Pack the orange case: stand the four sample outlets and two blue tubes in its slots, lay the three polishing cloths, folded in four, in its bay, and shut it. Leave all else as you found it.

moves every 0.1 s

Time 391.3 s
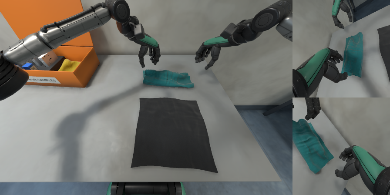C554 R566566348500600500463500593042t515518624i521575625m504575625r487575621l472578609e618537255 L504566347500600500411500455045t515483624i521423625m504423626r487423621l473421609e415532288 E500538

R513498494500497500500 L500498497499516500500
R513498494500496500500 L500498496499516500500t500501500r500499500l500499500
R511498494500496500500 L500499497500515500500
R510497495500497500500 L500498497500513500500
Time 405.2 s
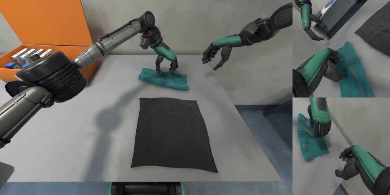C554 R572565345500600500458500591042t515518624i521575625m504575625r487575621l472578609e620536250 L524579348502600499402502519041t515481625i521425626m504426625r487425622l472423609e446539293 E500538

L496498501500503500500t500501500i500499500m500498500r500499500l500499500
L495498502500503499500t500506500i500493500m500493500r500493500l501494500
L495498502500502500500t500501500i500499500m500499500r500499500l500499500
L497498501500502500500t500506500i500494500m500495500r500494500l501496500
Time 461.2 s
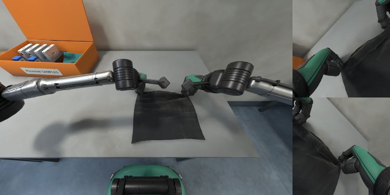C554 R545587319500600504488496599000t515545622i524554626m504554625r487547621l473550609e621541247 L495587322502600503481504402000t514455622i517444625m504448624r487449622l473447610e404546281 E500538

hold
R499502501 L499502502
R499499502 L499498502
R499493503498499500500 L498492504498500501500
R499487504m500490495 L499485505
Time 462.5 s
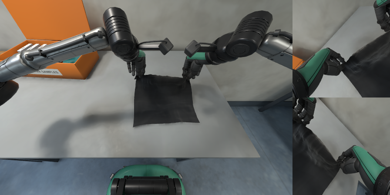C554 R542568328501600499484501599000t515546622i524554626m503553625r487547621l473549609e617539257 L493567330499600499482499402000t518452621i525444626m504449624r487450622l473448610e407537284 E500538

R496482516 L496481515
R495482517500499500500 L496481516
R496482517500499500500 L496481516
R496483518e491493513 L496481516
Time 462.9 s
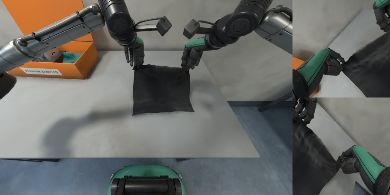C554 R541561334501600499483502598000t515546622i524554626m503553625r487547621l473549609e613537263 L491560336499600499482499402000t518452621i525444626m504449624r487450622l473448610e409534285 E500538

R496483518501499500500 L495481516
R495482517 L495481517
R496483517500499500500 L495481517
R496483518500499500500 L496481517
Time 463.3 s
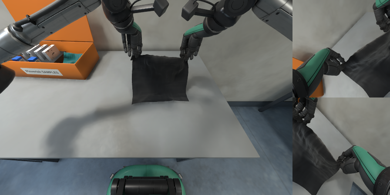C554 R539554342501600499481501598000t515546622i524554626m503553625r487547621l473549609e608535269 L489552343499600499482499402000t518452621i525444626m504449624r487450622l473448610e411531286 E500538

R496483518 L496481517
R495482517501499500500 L496481517501499500500
R495482517501499500500 L495481516
R496482518 L495481516
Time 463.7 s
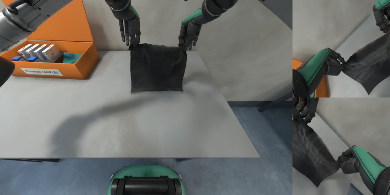C554 R537547349501600499480501598000t515546622i524554626m503553625r487547621l473549609e603532274 L487545350499600499483499402000t518452621i525444626m504449624r487450622l473448610e413527287 E500538

R496482518500499500500 L495481516
R496482518 L496481517e508487503
R496483517501499500500 L496481517
R496483517501499500500e486489510 L495481517
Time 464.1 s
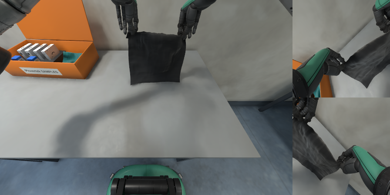C554 R536539356501600499479501598000t515546622i524554626m503553625r487547621l473549609e597529279 L486537357499600499482499402000t518452621i525444626m504449624r487450622l473448610e417522288 E500538

R495482518e485486509 L496480516
R495482517500499500500 L495481515
R496485515 L496483514
R497487513501499500500 L496486513
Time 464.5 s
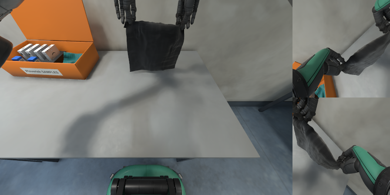C554 R534533363501600499477502597000t515546622i524554626m503553625r487547621l473549609e591524283 L484530363499600499482499402000t518452621i525444626m504449624r487450622l473448610e421518289 E500538

R498490510 L498489509
R498493506 L498492506
R499496503 L499496502
L500498501
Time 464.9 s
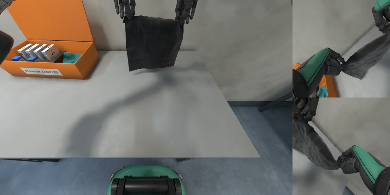C554 R533530365501600500477501597000t515546622i524554626m503553625r487547621l473549609e587522284 L484528366499600499482499402000t518452621i525444626m504449624r487450622l473448610e424516290 E500538

hold
hold
hold
hold
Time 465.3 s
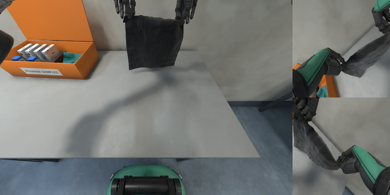C554 R533530365501600500477500597000t515546622i524554626m503553625r487547621l473549609e587522284 L484527366499600499482499402000t518452621i525444626m504449624r487450622l473448610e424516290 E500538

hold
hold
R500500499499500500500
hold
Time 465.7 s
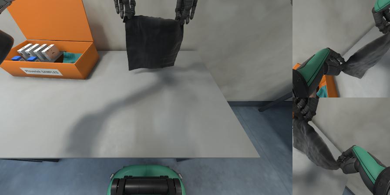C554 R533531365501600499477501597000t515546622i524554626m503553625r487547621l473549609e587522284 L484528366499600499482499402000t518452621i525444626m504449624r487450622l473448610e424516290 E500538

hold
R500499500
hold
hold
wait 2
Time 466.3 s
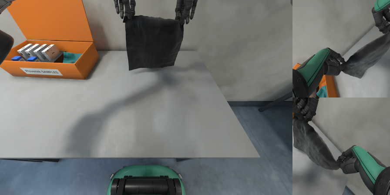C554 R533531365501600499477501597000t515546622i524554626m503553625r487547621l473549609e587522284 L484528366499600499482499402000t518452621i525444626m504449624r487450622l473448610e424516290 E500538

hold
hold
R500501499 L500501498
R500504497 L500503496
R500507496 L500506494
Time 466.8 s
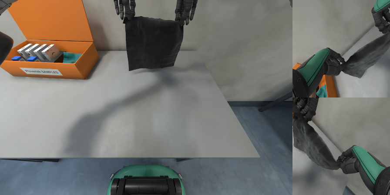C554 R533532365501600499477501597000t515546622i524554626m503553625r487547621l473549609e588523284 L484528365499600499482499402000t518452621i525444626m504449624r487450622l473448610e423517290 E500538

R500510494500499501500 L501509492500500499500
R500513493 L501511490
R501515491 L501512489
R500514490 L501512487
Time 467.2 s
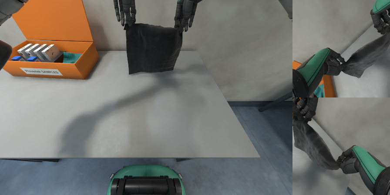C554 R533537362500600499476501597000t515546622i524554626m503553625r487547621l473549609e591526283 L484533361500600500482500402000t518452621i525444626m504449624r487450622l473448610e419520289 E500538

R500514488 L500512487
R500513487 L500512487
R500512487 L500513487
R500512487 L501512487
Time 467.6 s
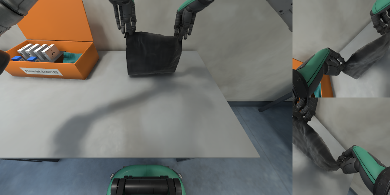C554 R533542357500600499476501597000t515546622i524554626m503553625r487547621l473549609e595529280 L484537356500600500482500402000t518452621i525444626m504449624r487450622l473448610e415523288 E500538

R500512486 L500512487
R500512486 L500512487
R500512486 L500512487
R500512486 L500512487
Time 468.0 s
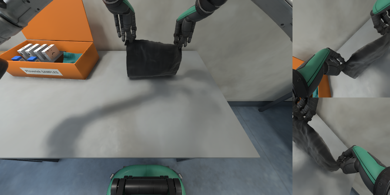C554 R533548351500600499476501597000t515546622i524554626m503553625r487547621l473549609e599532277 L484543351500600500483500402000t518452621i525444626m504449624r487450622l473448610e412526287 E500538

R500512486 L500512487e490504495
R500512487 L500512487
R500512487e511502491 L500512487
R500513486 L500513487
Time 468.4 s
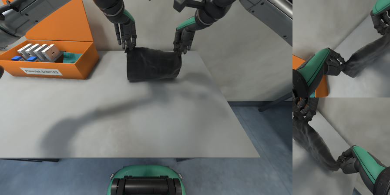C554 R533552346500600499476501597000t515546622i524554626m503553625r487547621l473549609e603534274 L484548345500600500483500402000t518452621i525444626m504449624r487450622l473448610e408528285 E500538

R500512486 L500513487
R500512486 L501511487
R500512487 L500512487
R500512487 L500512486
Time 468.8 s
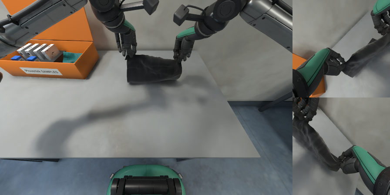C554 R533558341500600499476501597000t515546622i524554626m503553625r487547621l473549609e606536271 L484553340500600500483500402000t518452621i525444626m504449624r487450622l473448610e406531283 E500538

R500512487 L500512487
R500512486 L500512487
R501512486 L500512487
R500512486 L500512487
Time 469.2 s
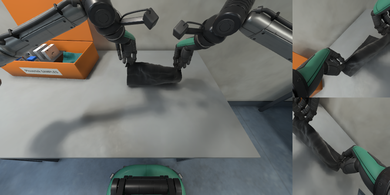C554 R533563335500600499476501597000t515546622i524554626m503553625r487547621l473549609e609538268 L484558335500600500483500402000t518452621i525444626m504449624r487450622l473448610e403533282 E500538

R500512486 L500512487
R500513486 L501512487
R500513487 L500512487e494502495
R500512487 L500512487
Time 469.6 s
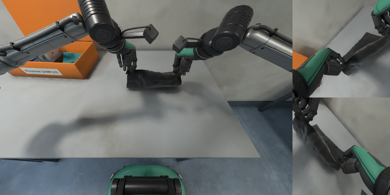C554 R533567330500600499476501597000t515546622i524554626m503553625r487547621l473549609e611539264 L484562331500600500483500401000t518452621i525444626m504449624r487450622l473448610e401536280 E500538

R500511487 L500512487
R500511487 L500511488
R500509489 L500509490
R500506493 L500507493
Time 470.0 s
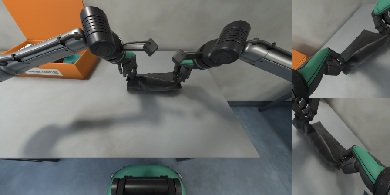C554 R533572325500600499476501597000t515546622i524554626m503553625r487547621l473549609e613541261 L484568326500600500483500401000t518452621i525444626m504449624r487450622l473448610e399537279 E500538

R500504495 L500505495
hold
R500501499
hold
hold
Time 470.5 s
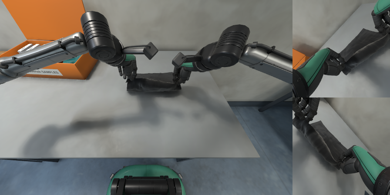C554 R533574325500600499476501597000t515546622i524554626m503553625r487547621l473549609e614541261 L484569325500600500483500401000t518452621i525444626m504449624r487450622l473448610e399538278 E500538

L500499500500501499500
hold
L500500500500500500500
R500500502 L500500502
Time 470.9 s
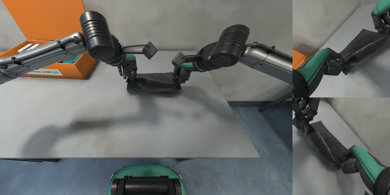C554 R533573325500600499476501597000t515546622i524554626m503553625r487547621l473549609e614541261 L484569325500600500482500402000t518452621i525444626m504449624r487450622l473448610e398538278 E500538

R500500505 L500501505
R499500507 L500501508
R499500510501500500500 L499502510
R499501512 L499503512
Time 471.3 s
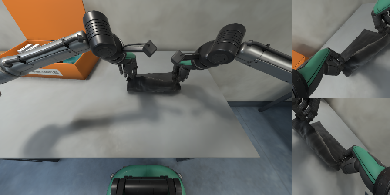C554 R533574327500600499476501597000t515546622i524554626m503553625r487547621l473549609e613542262 L484569328500600500482500402000t518452621i525444626m504449624r487450622l473448610e399538278 E500538

R500502513 L499503513
R499501513 L499503514
R499501514 L499503514
R499501514 L499503514
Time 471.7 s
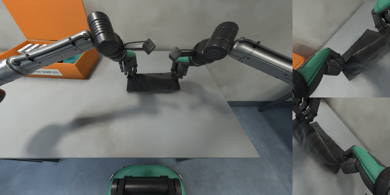C554 R533574334500600500476500597000t515546622i524554626m503553625r487547621l473549609e611542265 L484571334500600500482500402000t518452621i525444626m504449624r487450622l473448610e400539279 E500538

R499501513 L499503514
R499501513 L500503514
R499501513 L499503514501501500500
R499501513501500500500 L499503514e502498502
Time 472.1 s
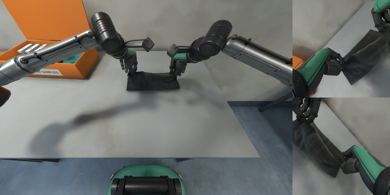C554 R532575339500600500476500597000t515546622i524554626m503553625r487547621l473549609e608543267 L483572340500600500482500402000t518452621i525444626m504449624r487450622l473448610e402540280 E500538

R500501514 L499503514
R499501513 L499503514
R499501513e495498506 L499504514
R499502513e495498506 L499504513
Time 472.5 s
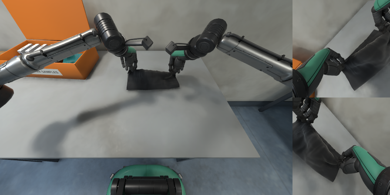C554 R532575344500600500476500597000t515546622i524554626m503553625r487547621l473549609e606543269 L483573346500600500481500402000t518452621i525444626m504449624r487450622l473448610e403539281 E500538

R499502513e495499506 L499505513
R499503513 L500505513
R500503513 L500505513
R500503513 L499505513
